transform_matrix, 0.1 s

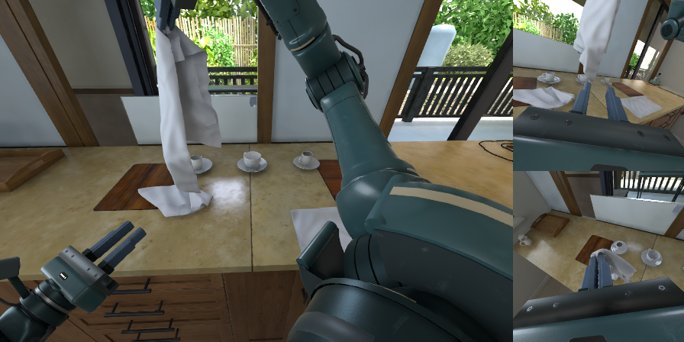R 505 -277 558, 82 -12 -56, -14 -99 0, 4. L 446 -87 211, 25 -96 11, -97 -25 3, 29. Head -47 34. Camera 90 -65 528, 56 -61 -55, -73 -68 0
right matrix: 0.560 -0.137 0.817 0.505 -0.074 -0.991 -0.116 -0.277 0.825 0.004 -0.565 0.558; gripper: 0.004
left matrix: 0.003 -0.967 0.255 0.446 0.112 -0.253 -0.961 -0.087 0.994 0.032 0.107 0.211; gripper: 0.029
head: -0.825 0.587

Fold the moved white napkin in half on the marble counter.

right matrix: 0.539 -0.137 0.831 0.497 -0.074 -0.991 -0.116 -0.274 0.839 0.002 -0.544 0.569; gripper: 0.005
left matrix: 0.015 -0.987 0.161 0.455 0.191 -0.156 -0.969 -0.116 0.982 0.045 0.186 0.203
